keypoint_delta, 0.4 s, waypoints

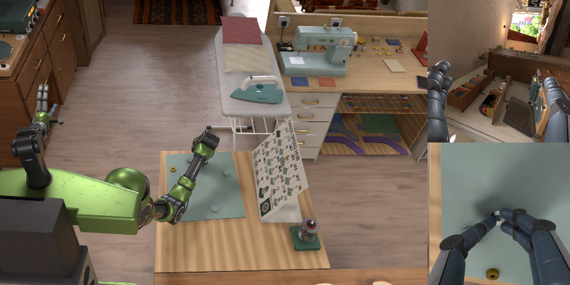R 27 1429 1254, 0 100 0, 46 0 -89, 4, tips 0 -12 146, 12 10 147, -12 9 148. L -628 1083 1281, 2 -32 95, 1 95 32, 126, tips 0 75 145, 12 -74 147, -12 -74 147. Base. Camera 2203, 5 71 70, 100 -7 0

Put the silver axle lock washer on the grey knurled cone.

R501488500501499495497499503t500504498i500496498m500496498 L500500500501500501500500501 B500500500
